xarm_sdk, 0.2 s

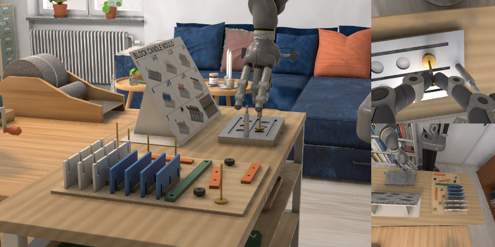R 484 -156 894, 0 11 -99, 2 99 11, 0, tips 0 -12 175, 30 98 175, 0 9 178, -30 99 175. Camera -26 1428 1264, 41 -87 -26, -90 -43 -1
arm.set_servo_cartesian([484.2, -155.7, 894.3, 174.0, 0.1, 179.0])
arm.set_gripper_position(0)
arm.move_thumb(0.0, -12.4, 175.4)
arm.move_index(30.3, 98.4, 175.4)
arm.move_middle(0.0, 9.4, 178.0)
arm.move_ring(-30.3, 98.7, 175.0)

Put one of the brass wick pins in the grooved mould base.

arm.set_servo_cartesian([484.3, -155.7, 891.2, 174.0, 0.1, 179.0])
arm.move_thumb(0.0, -1.1, 170.8)
arm.move_middle(0.0, -7.1, 170.2)
arm.move_ring(-30.3, 98.4, 175.2)
